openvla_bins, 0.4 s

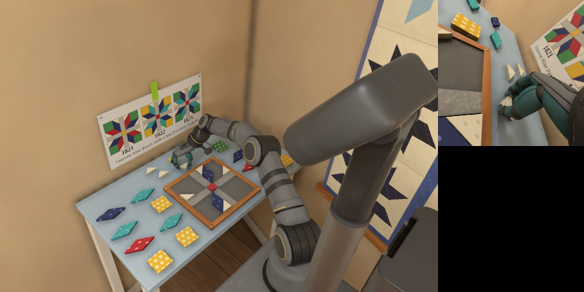R -142 81 1265, -2 78 63, -99 5 -9, 23, tips 13 20 105, 18 53 105, 3 57 106. Base. Camera 1691, 1 -78 -63

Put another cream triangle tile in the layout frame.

139 115 105 128 136 135 26 128 128 128 128 128 128 128 128 128 128 128 128
